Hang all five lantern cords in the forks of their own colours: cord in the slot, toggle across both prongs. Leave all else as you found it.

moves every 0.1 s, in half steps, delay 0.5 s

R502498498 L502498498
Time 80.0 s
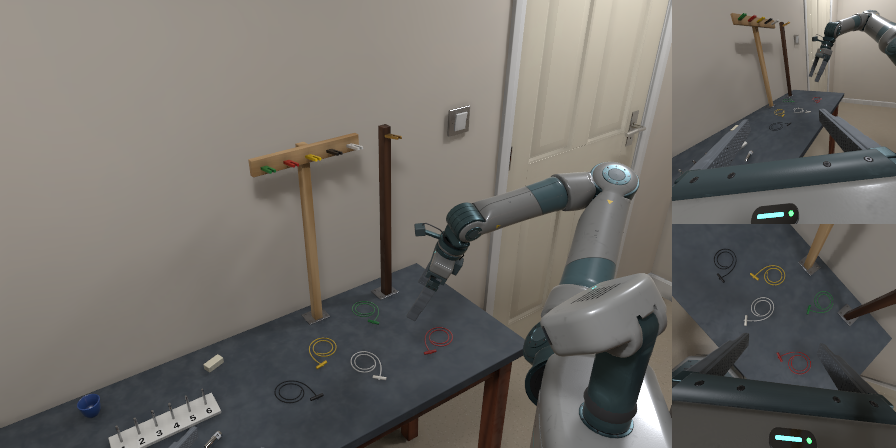C528 R541706523464591519533494594128e649634522 L443691408536516592593499464128e475727302

hold
R500500504498504500500
R499504512496512502500e493520513
R496510524492522501500e490532523
R495518534490530503500e485550531
R492526544486540503500e477562538
R490534549484546503500e470576544
R485542555482554501500e460582549
R483550557482560499500e450586550
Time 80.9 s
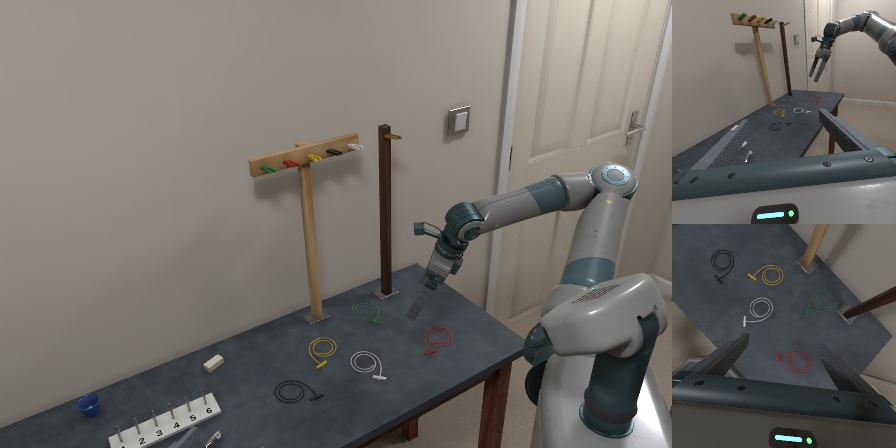C528 R541707525464591519539496592128e649637524 L443692408536516592593499464128e475728303

R477556558482566497500e435594553
R473560554482570495500e426592550
R466560551485572493500e414592549
R462560545487572491500e402586544
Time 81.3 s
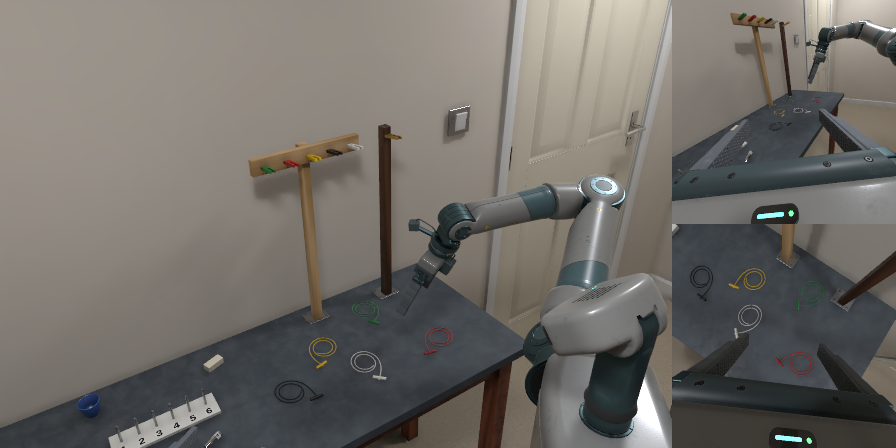C528 R539712533468593518561506579128e645648530 L443691408536516592593499464128e475727303

R457558539491572489500e390582541
R455552532497570488500
R452544526501568488500
R450534520505566486500e380554518 Le500500500
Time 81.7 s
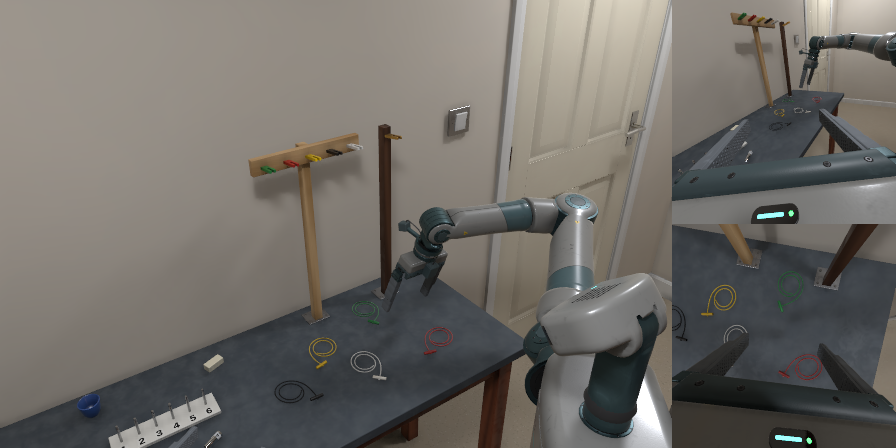C528 R534723543478596518587511548128e634663538 L443692408536517592593499464128e475728302

R453524516509562487500e381542512
R453512512515556489500e383528506
R453504508517552489500e391516503
R461498505517544491500
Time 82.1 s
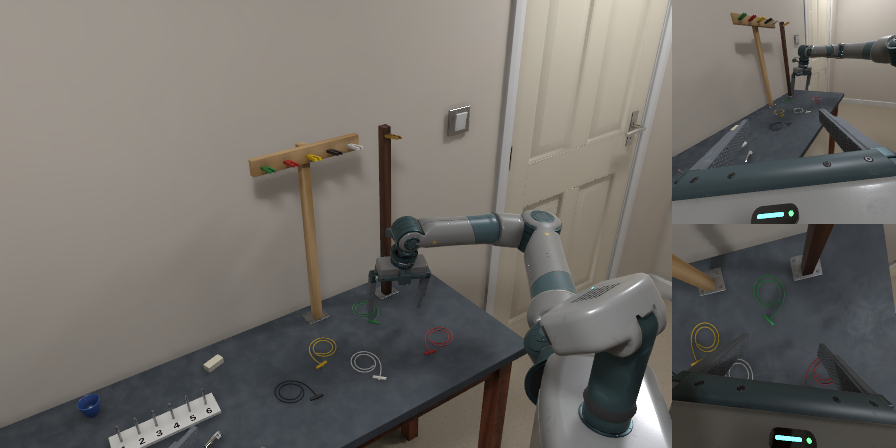C528 R526732549492598520599506508128e616676544 L443691408536517592593499464128e475727302

R468492503517536493500
R476490502514528495500
R482492501510520497500
R490492499506512498500
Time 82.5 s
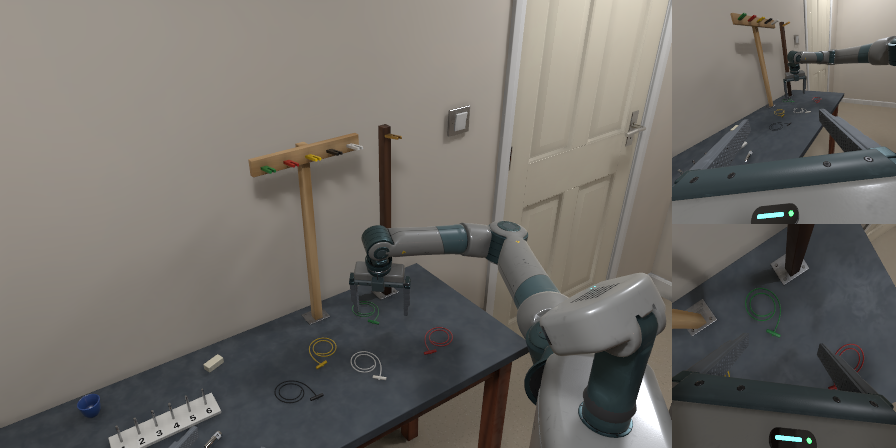C528 R518736552507596526597500474128e597682546 L443691408536516592593499464128e475727302

hold
hold
hold
hold
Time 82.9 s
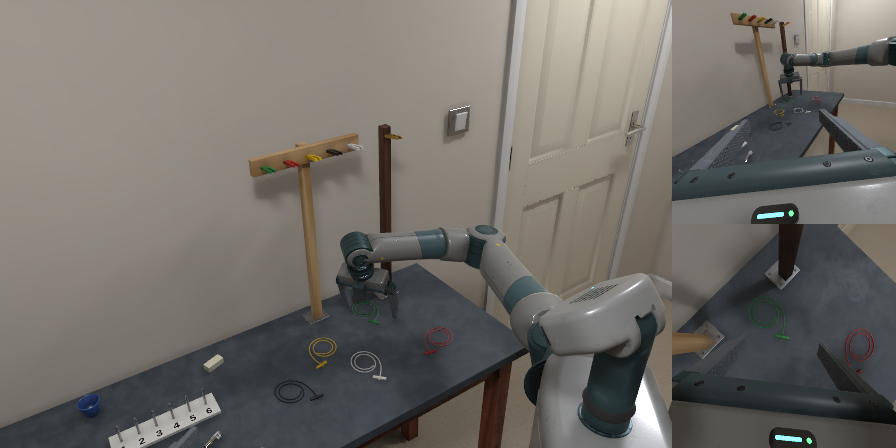C528 R513735553516594531590499456128e586683545 L443692408536516592593499464128e475727302

hold
R502496496
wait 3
R502498498502500500460
R504510502502500500460
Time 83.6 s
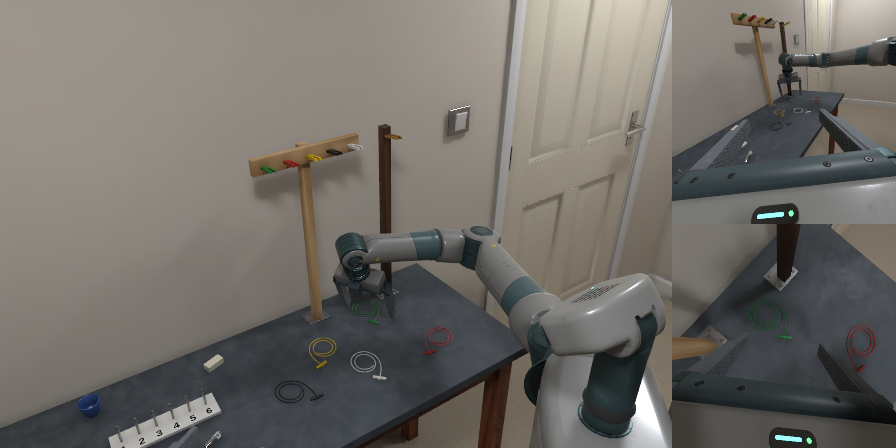C528 R513735553517593532589500454128e585683545 L443691408536516592593499464128e475727302

R507524507502500500460
R509536513500500500462e508504501
R511544515e512504501
R511546515
R513546515
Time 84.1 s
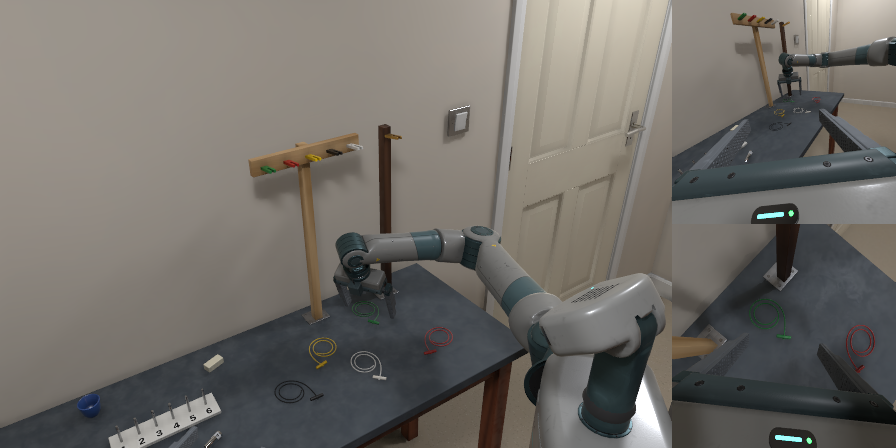C528 R513735553517593532589500454101e585683545 L443691408536516592593499464128e475727302

R511542513
R509534511
R505522506
hold
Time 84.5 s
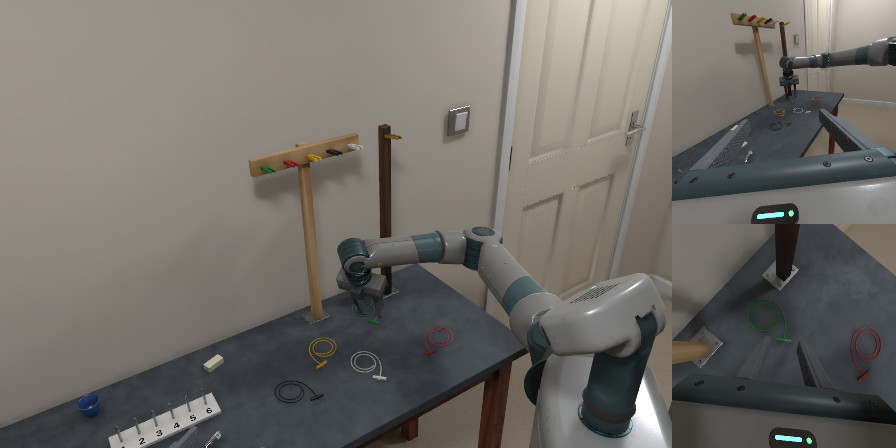C528 R514741555517593532589500454050e587684545 L443691408536516592593499464128e475727302

hold
R502498498
hold
R502498498500500500460
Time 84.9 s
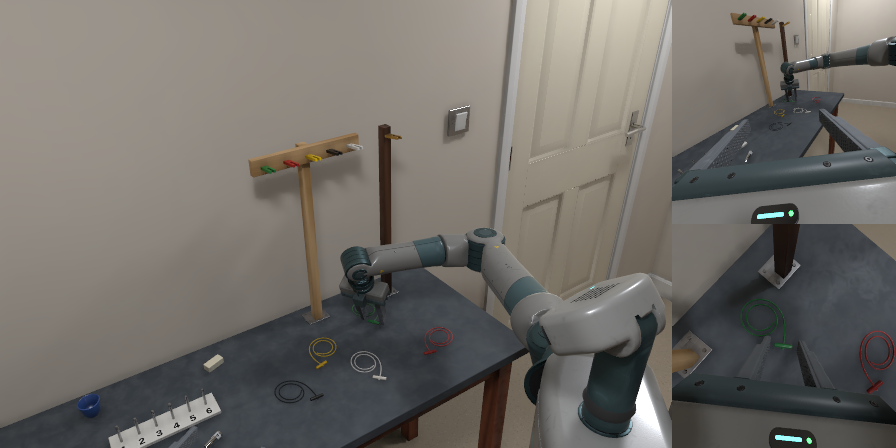C528 R515749558517593532589500454050e589685545 L443691408536516592593499464128e475727302

R502498498500500500460
R502498498500500500460
R502498498502500500490
R502498498502500500490
R502498498500500500490
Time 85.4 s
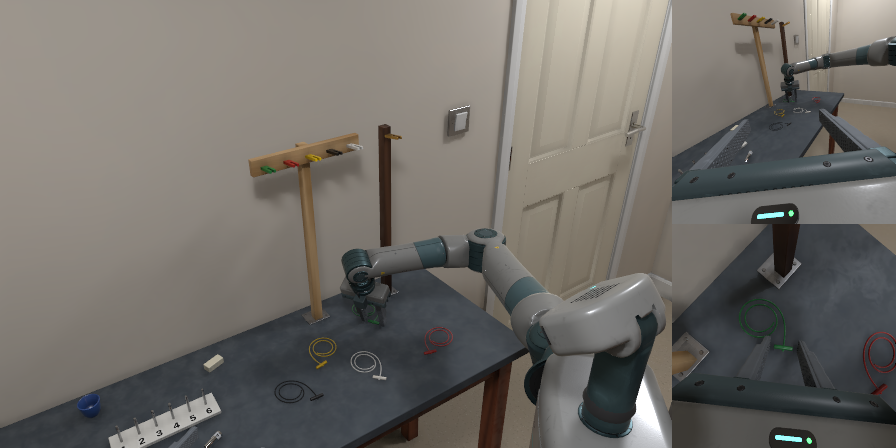C528 R516749558517593532589500454050e589685545 L443692408536516592593499464128e475727302

hold
hold
hold
hold
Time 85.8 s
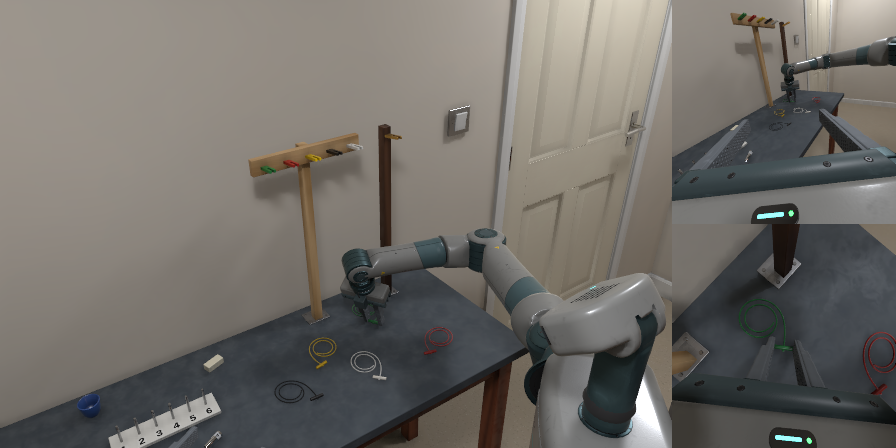C528 R516749558517593533589500454034e589685545 L443691408536516592593499464128e475727302

hold
R500474498502492500500
R498450496502480500500
R493418489504468500500
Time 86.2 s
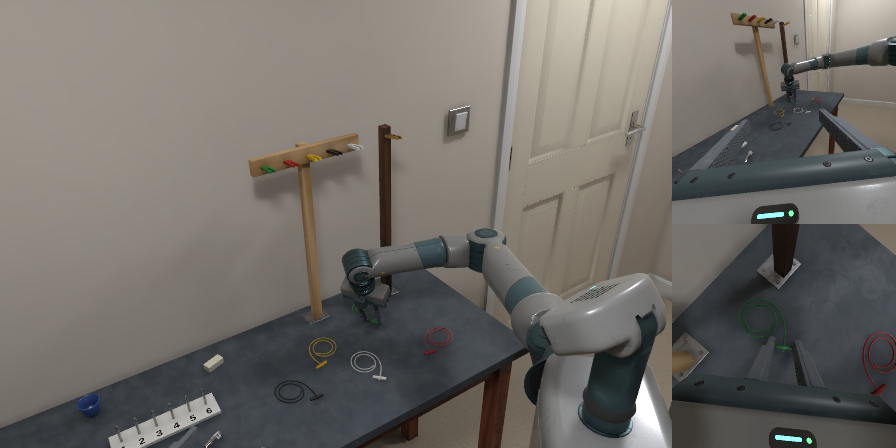C528 R516749558517593532589500454034e589685545 L443691408536516592593499464128e475727302

R488400479504458500500
R483392468504454500500
R477390462504452500500
R473394458504454500500
R468396455504454500500
R462398453504454498500e464472497 Le500500502
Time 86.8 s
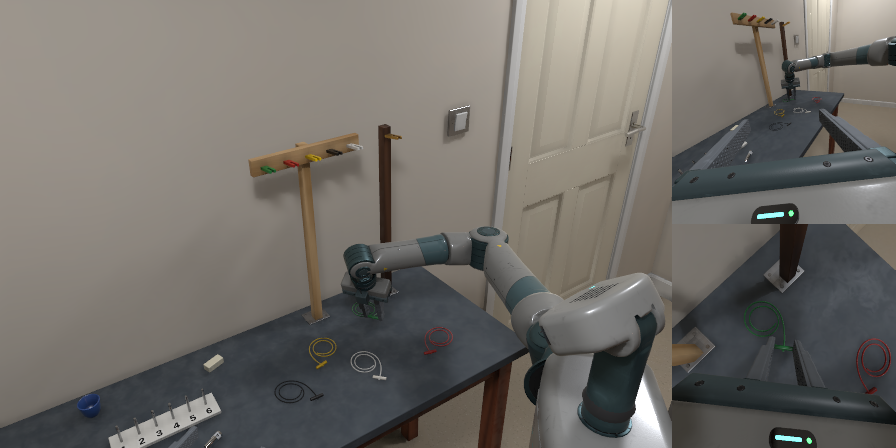C528 R515741557512593536594501465034e591682546 L443691408536516592593499464128e475727302

R456398452504452498500
R452400452504452500500e456464494
R448402452504452500500e456452492
R446406451504452500500e459440491
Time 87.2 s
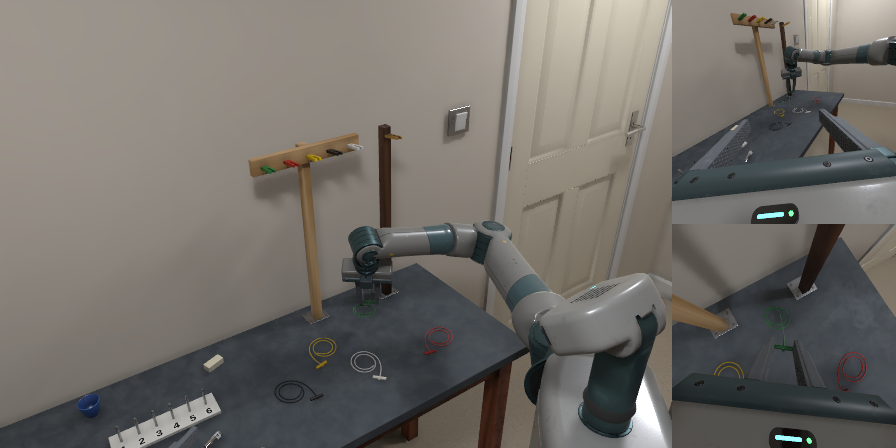C528 R511723551501592540600502493034e590679546 L443691408536516592593499464128e475727302

R444410451504454500500e461434489
R451424458504460500500e465448489
R461440467502468502500e473458490
R478464480
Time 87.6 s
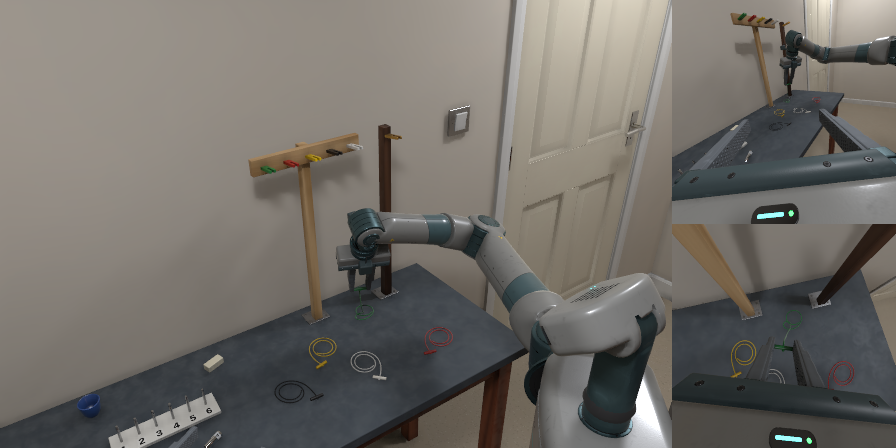C528 R503706543490591541598501521034e583673545 L443691408536516592593499464128e475727302

hold
R498494496
hold
hold
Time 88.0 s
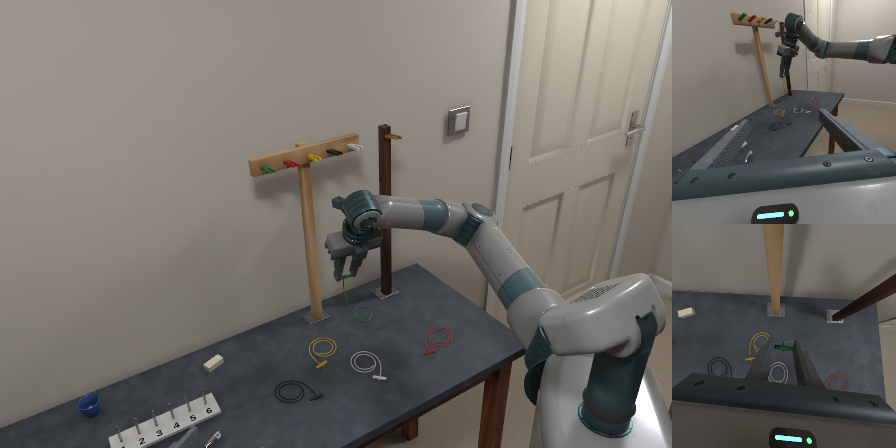C528 R494692536480590539589500546034e578663543 L443691408536516592593499464128e475727302

hold
hold
hold
hold
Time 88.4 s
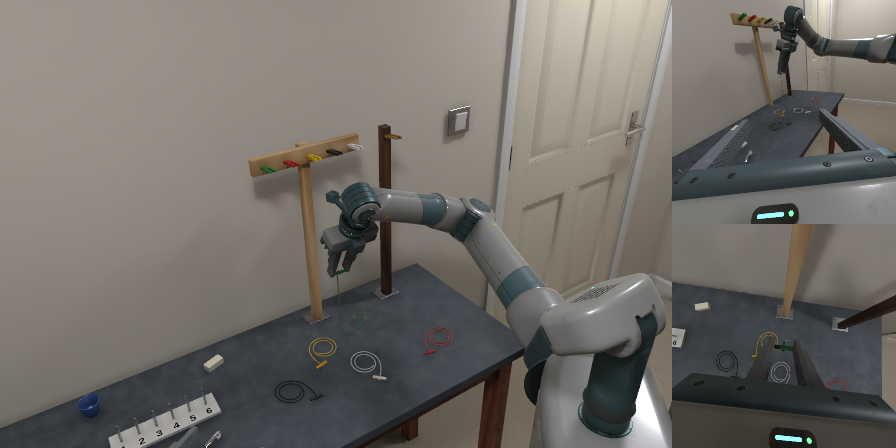C528 R492689534477590538586501551034e577662543 L443691408536516592593499464128e475727302

hold
hold
hold
hold
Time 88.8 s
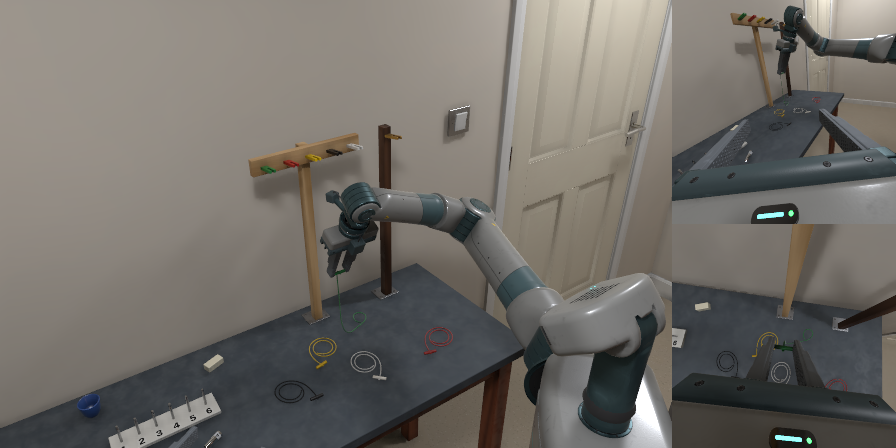C528 R492689534477590538586501551034e577662543 L443691408536516592593499464128e475727302

hold
hold
hold
R502494496 L502496496
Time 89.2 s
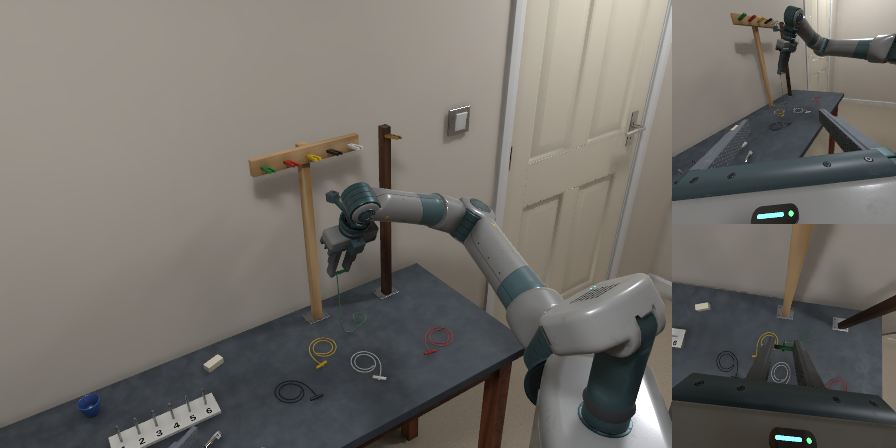C528 R492689534477590538586501551034e577662543 L443691408536516592593499464128e475727302

R502490496e496492500 L502490496e500494504
R500480498e496482500 L500482498e500484506
R500470498e496472500 L502472498e500474506
R502460498e496462500 L502462498e500464504
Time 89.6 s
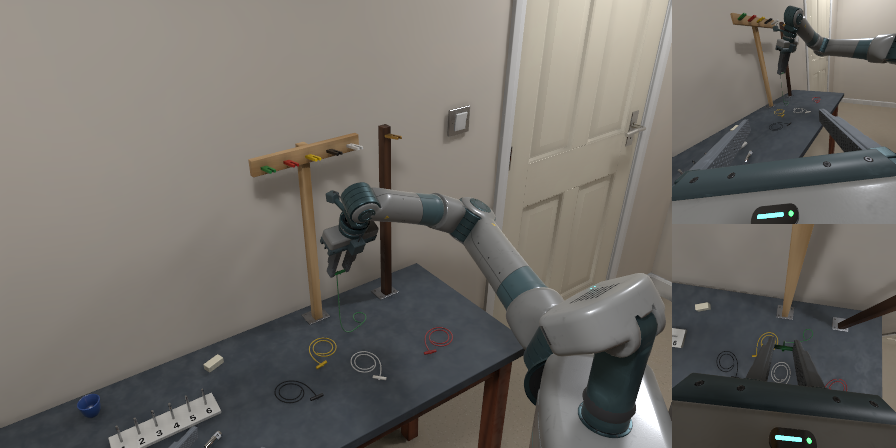C528 R492689534477590538586501550034e577662543 L443691408536516592593499464128e475727302

R502452496e496454500 L502452498e500454502
R502444496e494448500 L502444498e498446502
R502434498e492444497 L502436496e496440504
R502432498e492444497 L502434496e496440504
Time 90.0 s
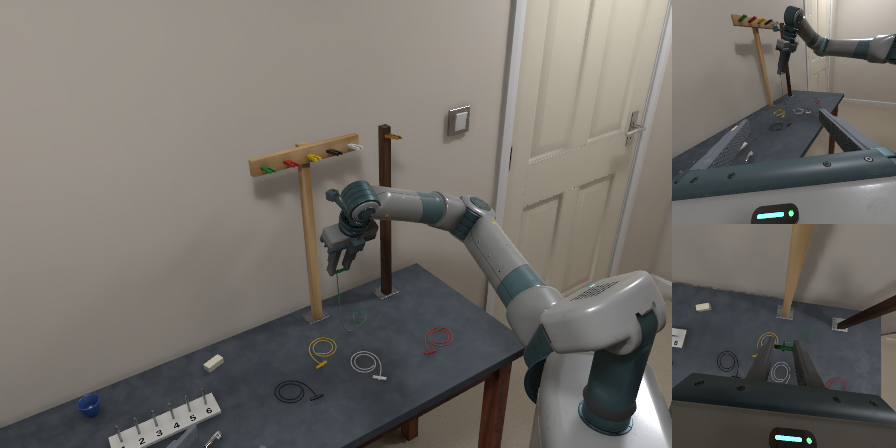C528 R492686534477590538586501550034e577659543 L443689408536516592593499464128e475725302

R500436498e494444498 L500438496e498442504
R502440496e494444500 L502440498e498442504
R502444496e496444500 L502442498e500444504
R502442498e496444500 L502442498e500444504
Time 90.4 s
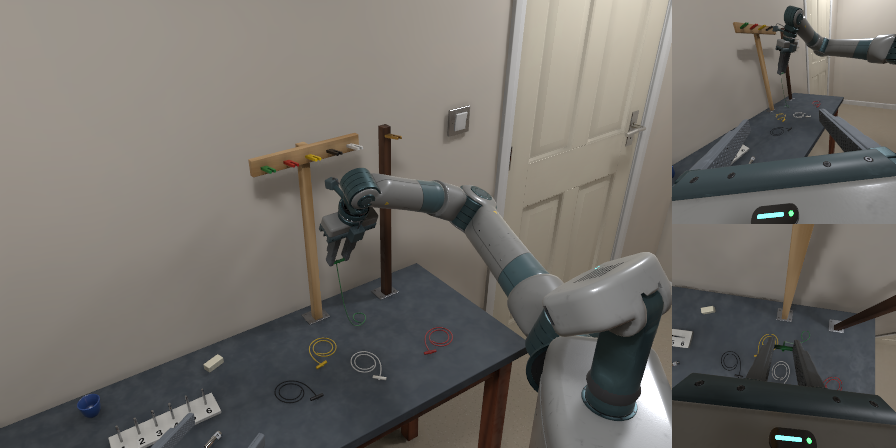C528 R492678534477590538586501550034e577651543 L443680408536516592593499464128e475717302

R502442498e496444500 L502444498e500444502
R502442498e494444500 L502442498e498444502
R502444496e494446500 L500444498e498446502
R502446496e494450500 L500446496e498448504
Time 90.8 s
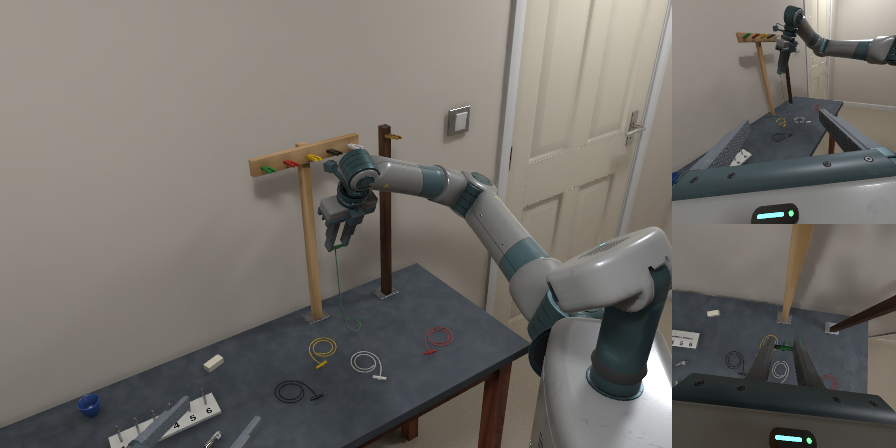C528 R492667534477590538586501551034e577641543 L443670408536516592593499464128e474707302

R500448498e494450500 L502450496e500450504
R500444498e494448500 L502446496e500448504
R502444498e494446500 L502446498e500446502
R502442496e494446500 L502442498e498444504
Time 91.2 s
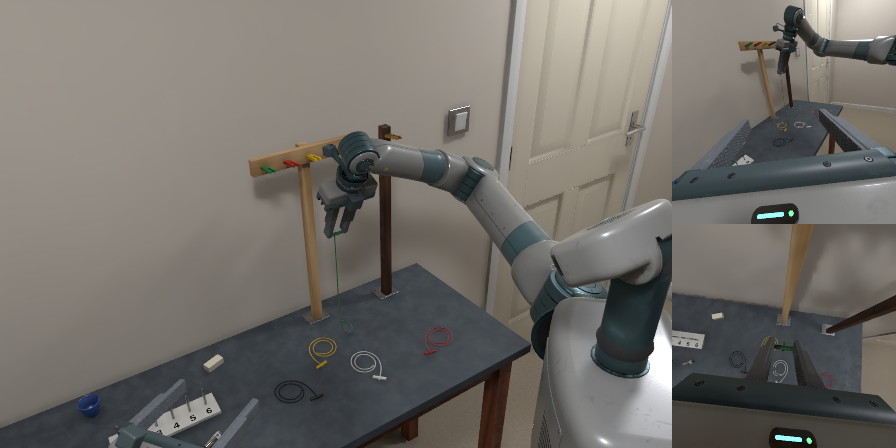C528 R492658534477590538586501550034e577632543 L443660408536516592593499464128e474697302

R502444496e496448500 L502446498e500446502
R502444496e494446500 L502444496e500446504
R502442498e494444500 L502444496e500444504
R502442498e496444500 L502442496e500444504
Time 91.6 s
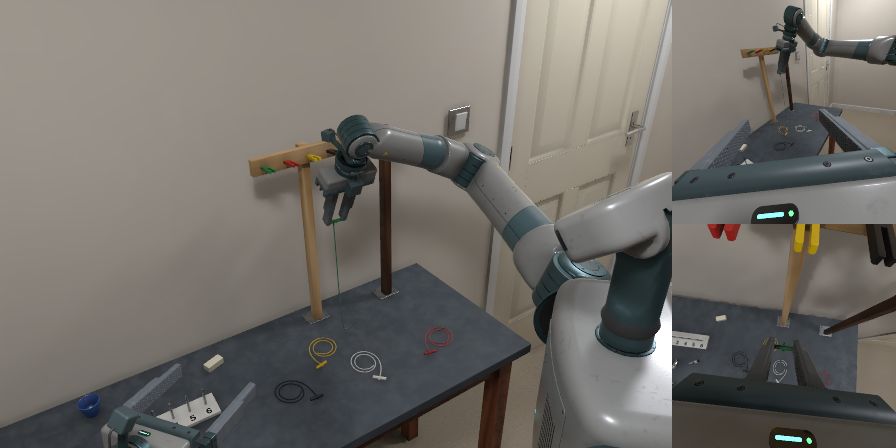C528 R492649534477590538586501550034e577623543 L443652408536516592593499464128e474689302

R502440498e494442500 L502440498e498442504
R502442496e494444500 L502442498e498442504
R502440496e494444500 L502440498e498442502
R502444496e494446500 L502444496e500446502
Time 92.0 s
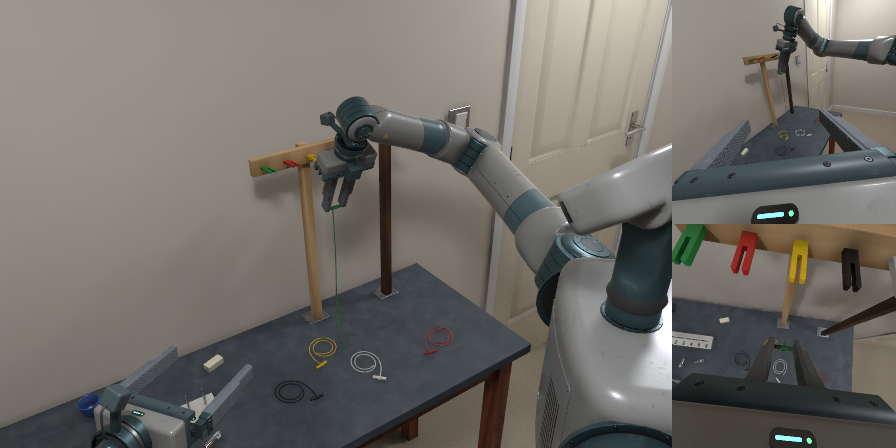C528 R492640534477590538586501551034e577613543 L443643408536516592593499464128e475679302

R502444496e494446500 L502446496e500446502
R502442496e494444500 L502444496e500444504
R502440498e494444500 L502442498e498442504
R502442498e494444500 L502442498e498444504
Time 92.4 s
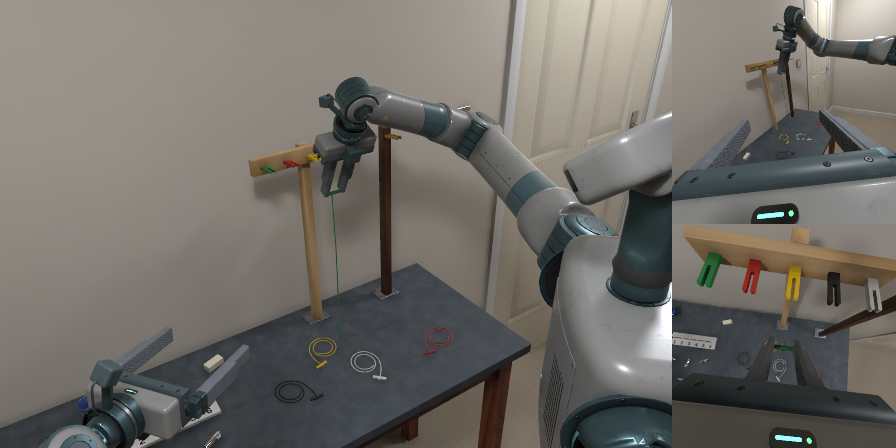C528 R492630534477590538586501550034e577604543 L443633408536516592593499464128e474670302

R502448498e494448500 L502448498e500448504
R502454496e496450500 L502454496e502452502
R502464496e498458500 L502464496e504460502
R502474496e496470500 L502474496e502472502
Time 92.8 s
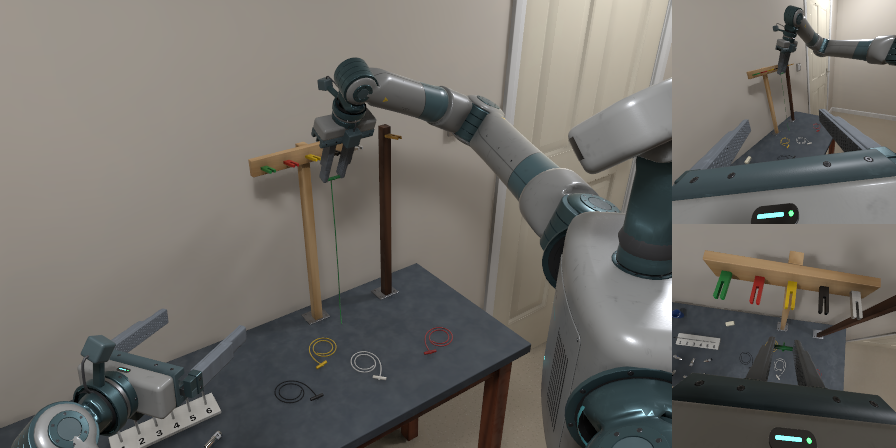C528 R492621534477590538586501550034e577594543 L443623408536516592593499464128e475660302

R502484496
hold
hold
hold
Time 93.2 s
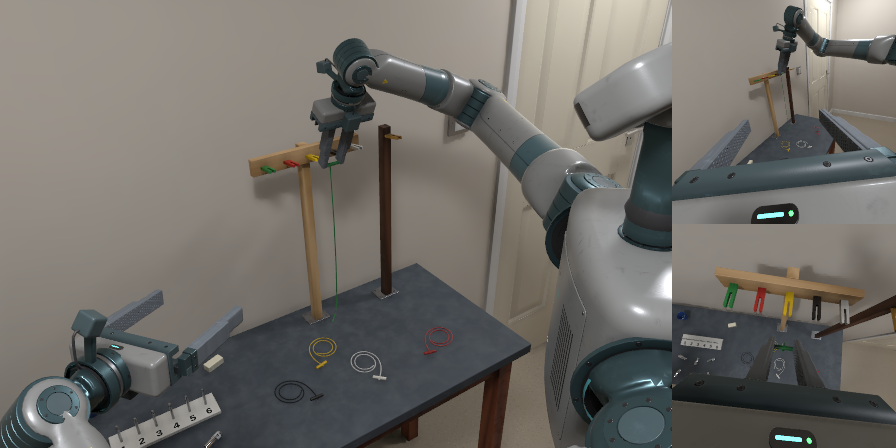C528 R492613534477590538586501550034e577586543 L443616408536516592593499464128e475652302

hold
hold
hold
hold
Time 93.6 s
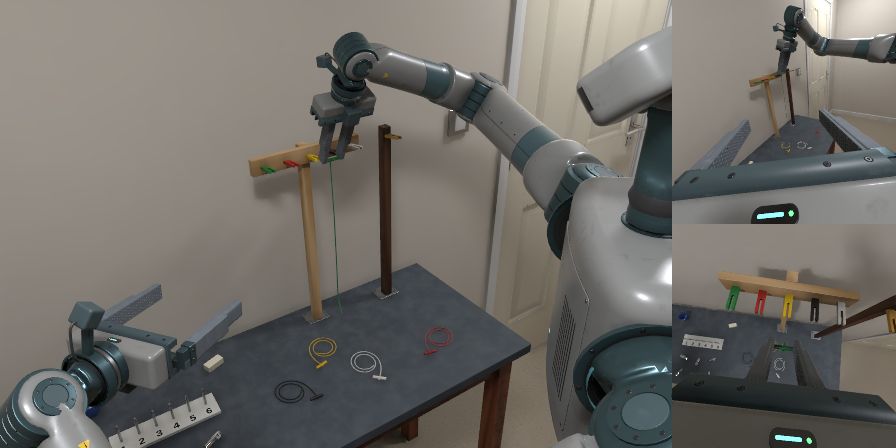C528 R492611534477590538586501550034e578584543 L443614408536516592593499464128e475650302

hold
hold
hold
hold
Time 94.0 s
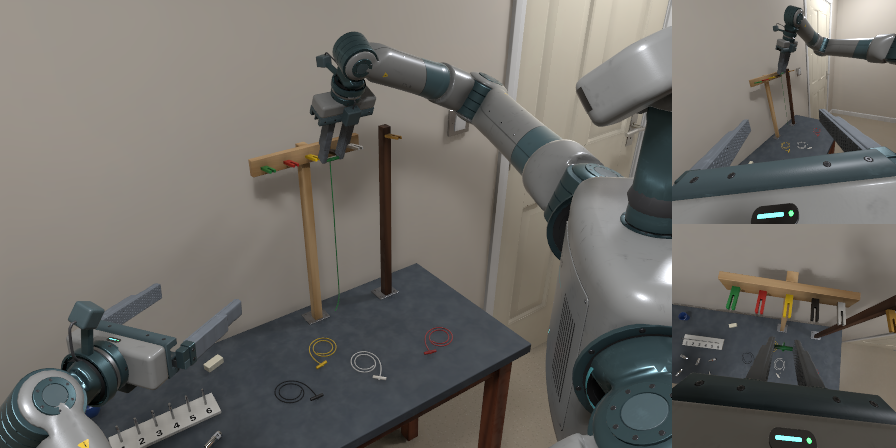C528 R492611534477590538586501550034e578584543 L443614408536516592593499464128e475650302

hold
hold
hold
hold
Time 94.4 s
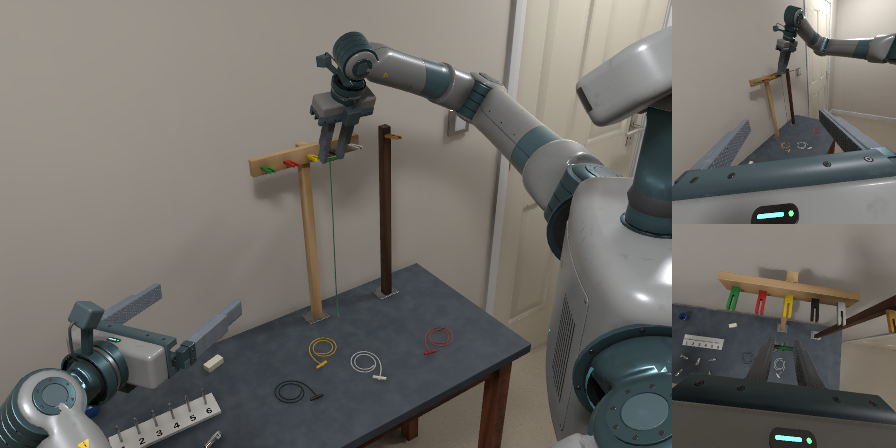C528 R492611534477590538586501550034e578584543 L443614408536516592593499464128e475650302

hold
hold
hold
hold
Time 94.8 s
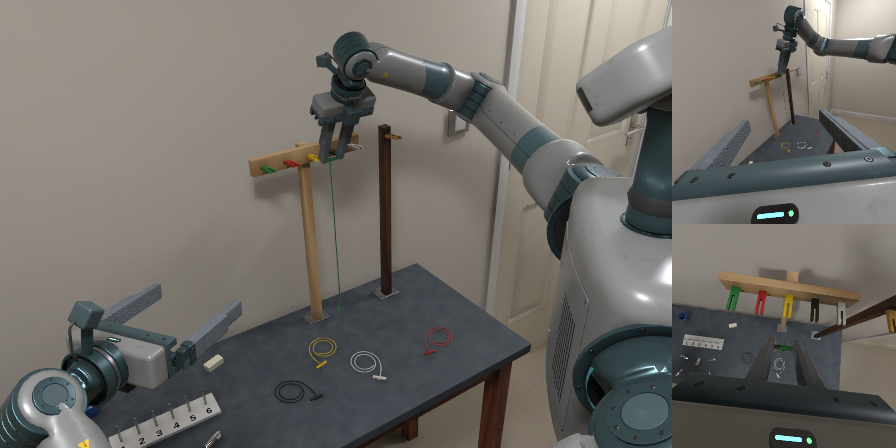C528 R492611534477590538586501550034e578584543 L443614408536516592593499464128e475650302

hold
hold
hold
hold
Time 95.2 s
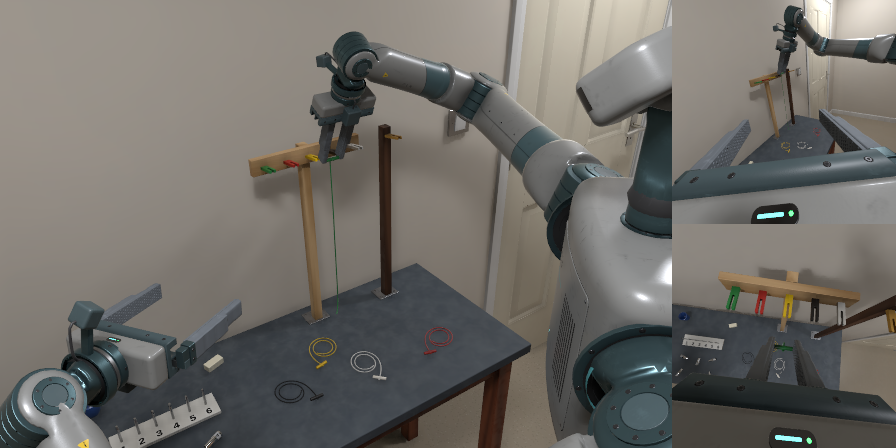C528 R492611534477590538586501550034e578584543 L443614408536516592593499464128e475650302

hold
hold
hold
hold
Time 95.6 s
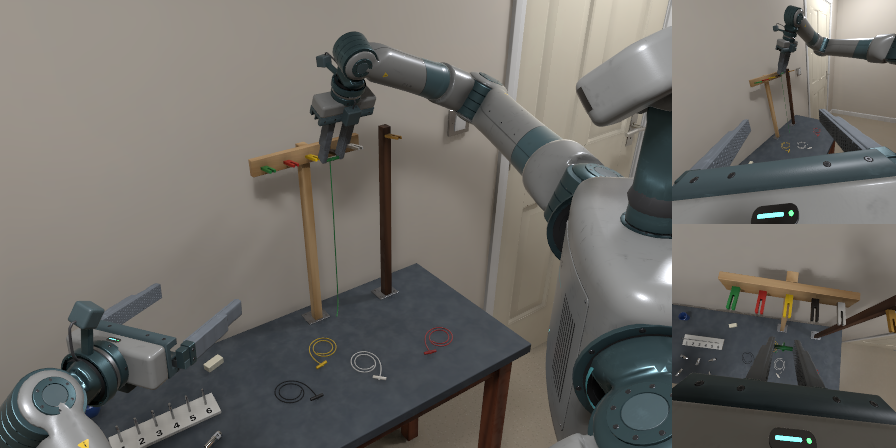C528 R492611534477590538586501550034e578584543 L443614408536516592593499464128e475650302

R481498490e478488494
R459498483498498498500e457474486
R426500472496498496500e428470478
R403500464494498496500e408464468
R389502459494500496500e395462459
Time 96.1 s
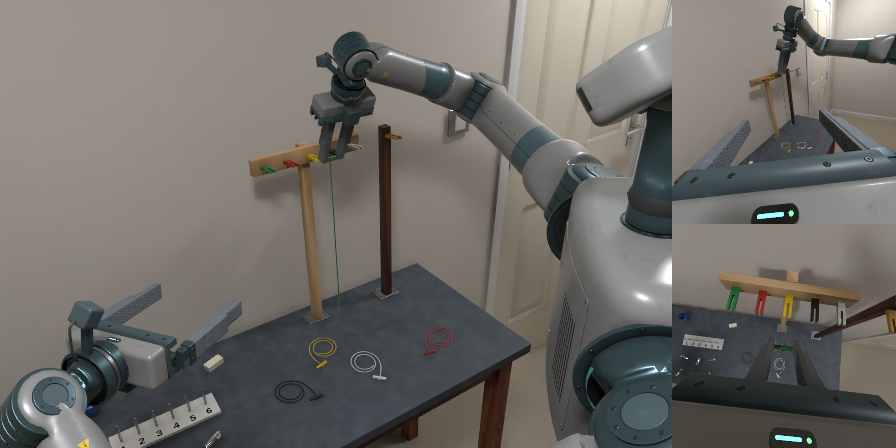C528 R492611534477590538586501550034e578584543 L443614408536516592593499464128e475650302

R391500459496500498500e397466455
R413498465496500500500e415478461
R436498475e434488469
R465498485
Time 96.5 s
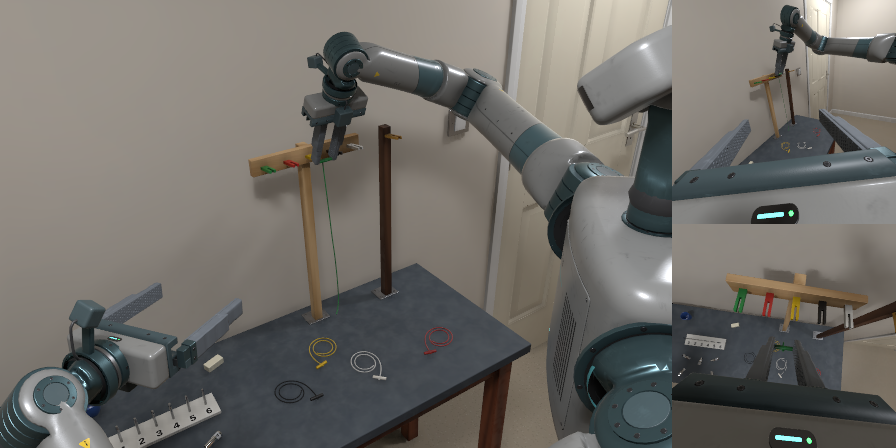C528 R484612532479591536586500551034e568580540 L444614408536517592593499464128e475650302

hold
R498498498500500500500
R502498498
hold
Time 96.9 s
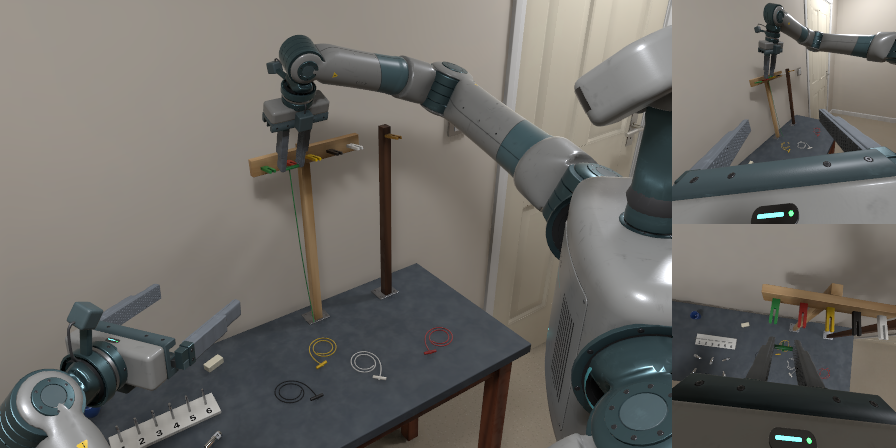C528 R466612525481593533586499551034e554575533 L443614408536516592593499464128e475650302

hold
hold
hold
hold
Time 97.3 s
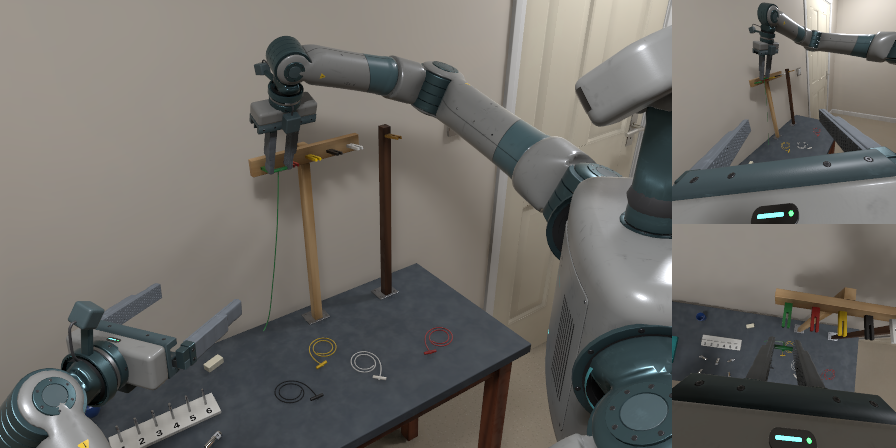C528 R463612525481593533586500551034e552574532 L443614408536516592593499464128e475650302

hold
hold
hold
hold
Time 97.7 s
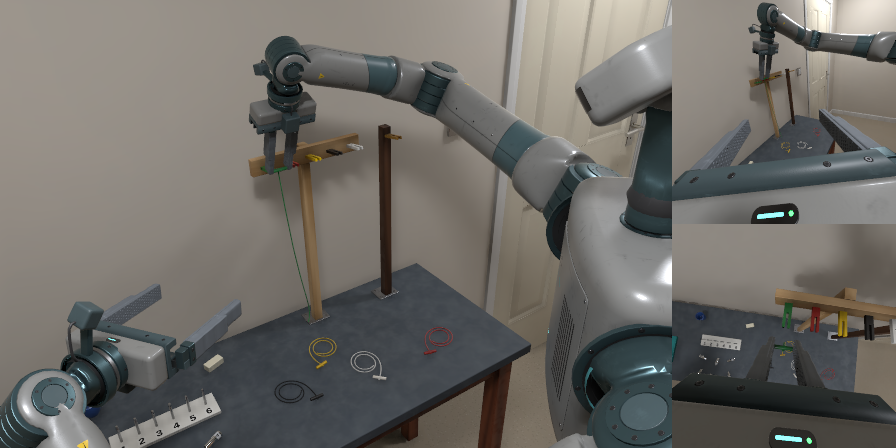C528 R463612524481593533586500551034e552574532 L443614408536516592593499464128e475650302

hold
hold
hold
hold
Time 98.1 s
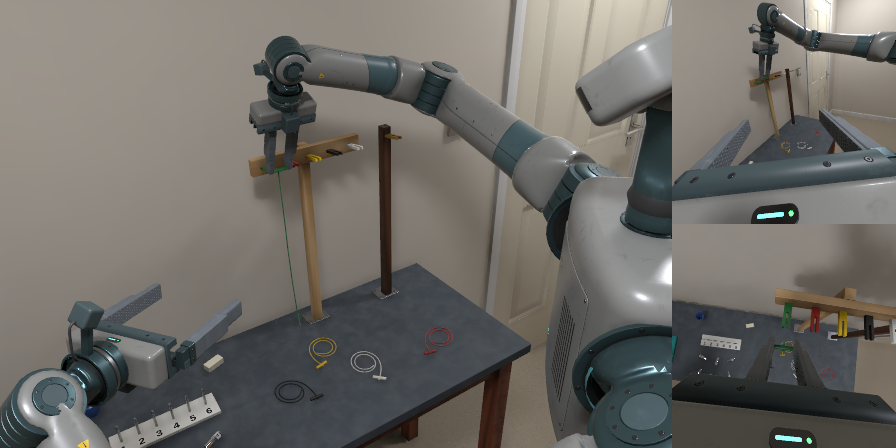C528 R463612524481593533586500551034e552574532 L443614408536516592593499464128e475650302

hold
hold
hold
hold
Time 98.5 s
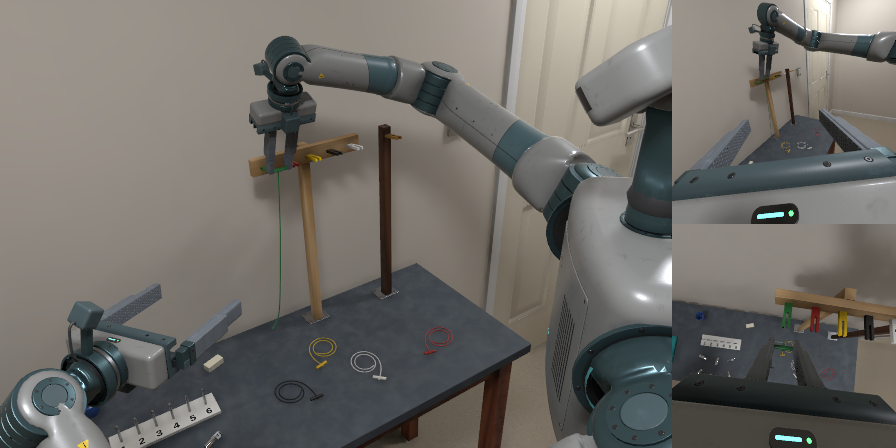C528 R463612524481593533586500551034e552574532 L443614408536516592593499464128e475650302

hold
hold
hold
hold
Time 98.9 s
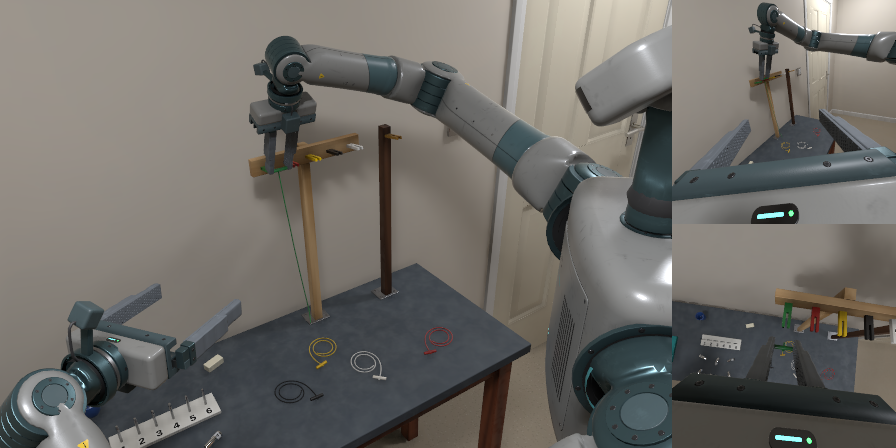C528 R463612524481593533586500551034e552574532 L443614408536516592593499464128e475650302

hold
hold
hold
hold
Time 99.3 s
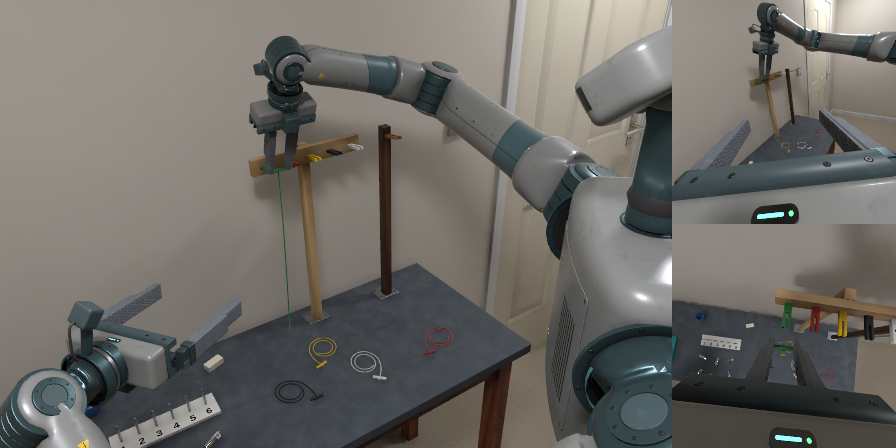C528 R463612524481593533586500551034e552574532 L443614408536516592593499464128e475650302

hold
hold
hold
hold
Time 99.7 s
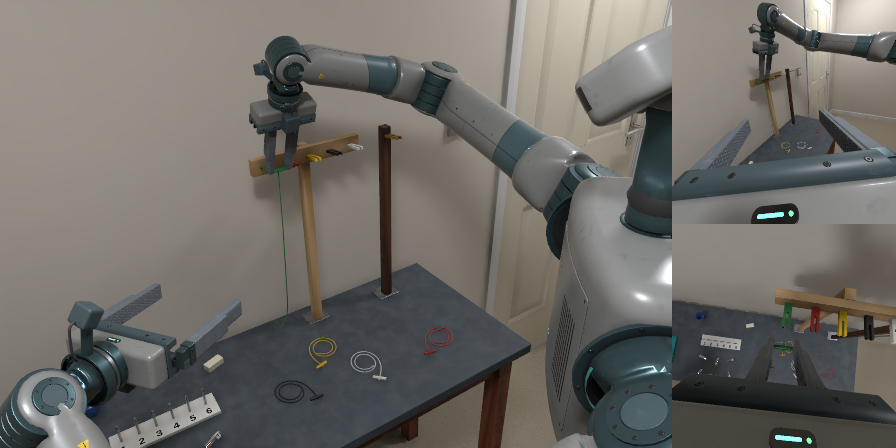C528 R463612524481593533586500551034e552574532 L443614408536516592593499464128e475650302

hold
hold
hold
hold
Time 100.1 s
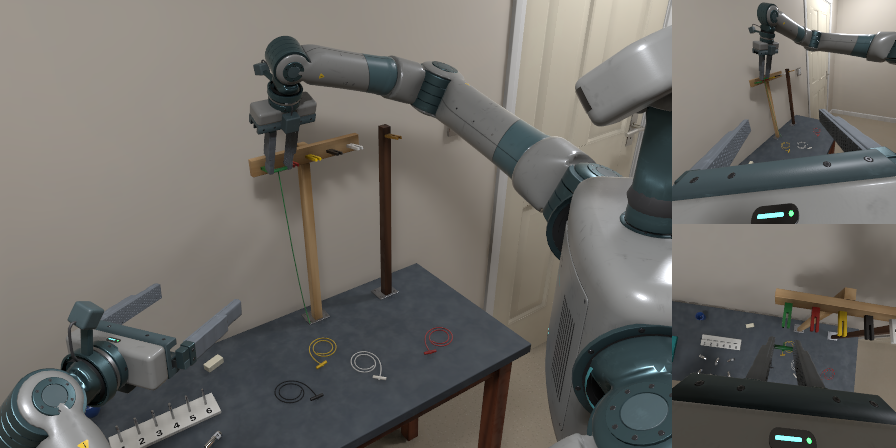C528 R463612524481593533586500551034e552574532 L443614408536516592593499464128e475650302

hold
hold
hold
hold
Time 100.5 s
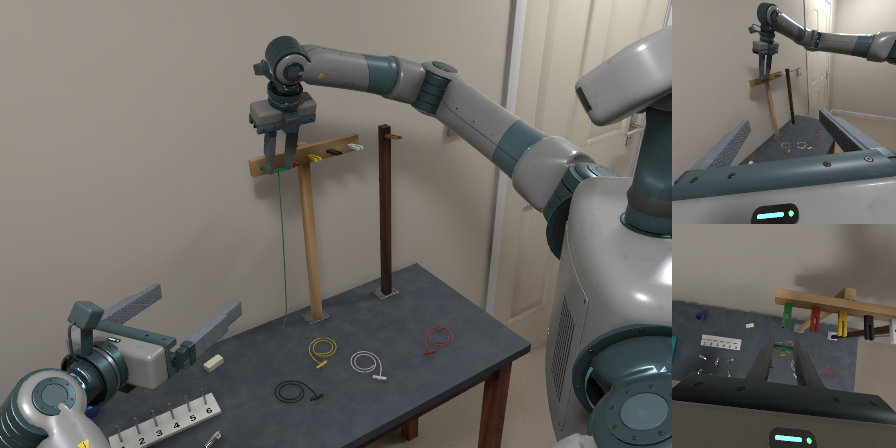C528 R463612524481593533586500551034e552574532 L443614408536516592593499464128e475650302

hold
hold
hold
hold
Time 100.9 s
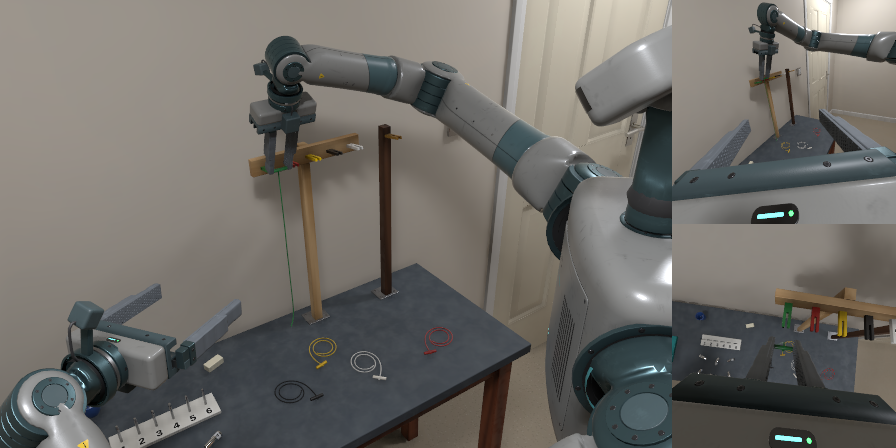C528 R463612524481593533586500551034e552574532 L443614408536516592593499464128e475650302

hold
hold
hold
hold
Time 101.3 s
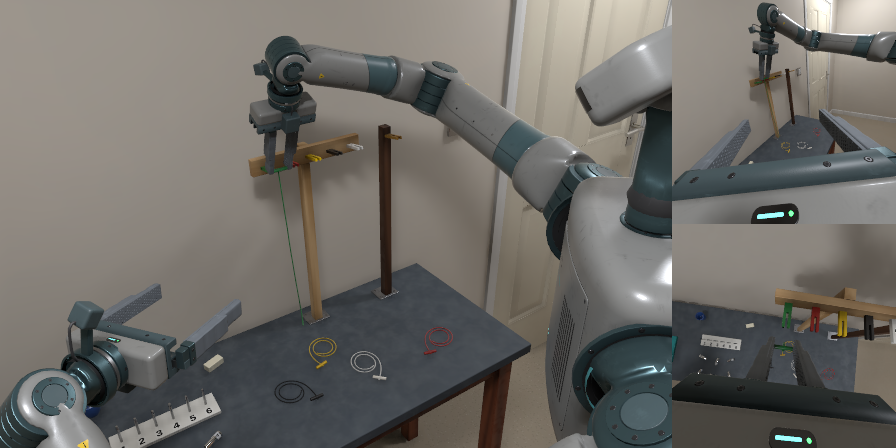C528 R463612524481593533586500551034e552574532 L443614408536516592593499464128e475650302

hold
hold
hold
hold
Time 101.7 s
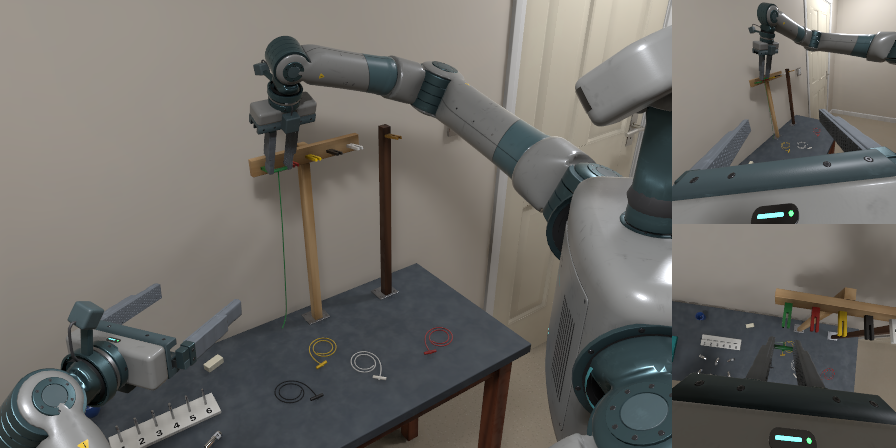C528 R463612524481593533586500551034e552574532 L443614408536516592593499464128e475650302

hold
hold
hold
hold
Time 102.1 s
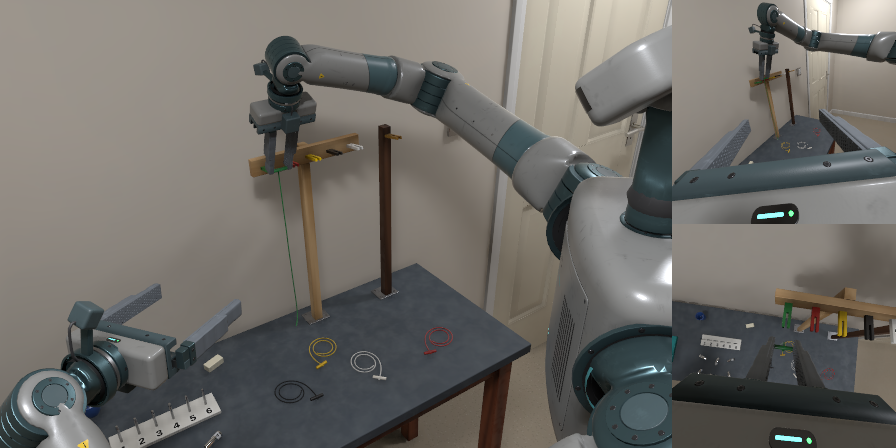C528 R463612524481593533586500551034e552574532 L443614408536516592593499464128e475650302

hold
hold
hold
hold
